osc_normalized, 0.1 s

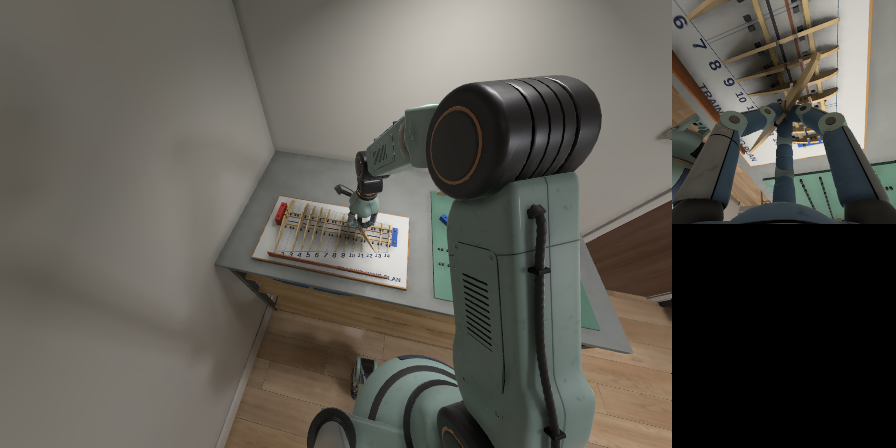R 457 230 103, -4 4 -100, 66 -75 -5, 0, tips 0 -10 147, 6 4 145, -6 4 146. Base. Camera 37 224 737, 53 11 -84, 20 -98 0

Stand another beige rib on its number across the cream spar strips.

[0.025, 0.097, -0.002, -0.001, 0.002, -0.207, 0.95, 0.000, 0.000, 0.000, 0.000, 0.000, 0.000, 0.000, 0.000, 0.000, 0.000, 0.000, 0.000]
